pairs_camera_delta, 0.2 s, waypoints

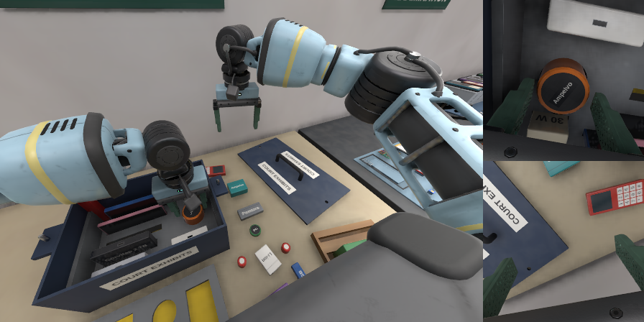R -12 -110 506, 0 73 68, -99 10 -10, 104. L -135 124 431, 0 73 68, -94 24 -26, 61. Base. Head -23 43. Camera 1306, 0 -73 -68

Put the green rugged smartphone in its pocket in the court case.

R: position x=+0 y=+0 z=+0 | L: position x=+2 y=-33 z=-32 rotation rx=+0.1 ry=+0.9 rz=+0.8 | head pan=+0.2 tilt=-0.1
